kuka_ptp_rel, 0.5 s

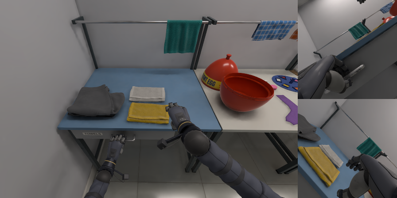R joints 19 30 -42 130 -10 -70 39, 519 -104 922, 53 0 -85, 82 24 52, 70, tips 15 4 124, 21 89 125, 4 90 125, -12 90 122, -28 91 109. L joints -7 3 -7 75 -14 29 16, 539 147 693, 82 -21 -53, -51 13 -85, 7, tips 16 -38 123, 21 -58 124, 4 -61 125, -12 -60 122, -28 -62 109. Torso joints 674. Base. Head 0 42. Camera 134 0 1392, 74 0 -67, 0 -100 0

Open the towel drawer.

R: PTP_REL {A1 -0.14, A2 0.10, A3 0.02, A4 0.27, A5 -0.10, A6 -0.06, A7 0.04}
R: GRIP(70.0)
L: PTP_REL {A1 -0.17, A2 -0.02, A3 0.01, A4 0.25, A5 -0.02, A6 -0.01, A7 -0.05}
L: GRIP(0.0)
L: SET_thumb({thumb_x 3.3, thumb_y -24.2, thumb_z -12.0})
L: SET_index({index_x -0.8, index_y 15.2, index_z -6.3})
L: SET_middle({middle_x 0.0, middle_y 8.7, middle_z -3.5})
L: SET_ring({ring_x 0.0, ring_y 3.9, ring_z 0.1})
L: SET_little({little_x 0.3, little_y 3.7, little_z 0.0})
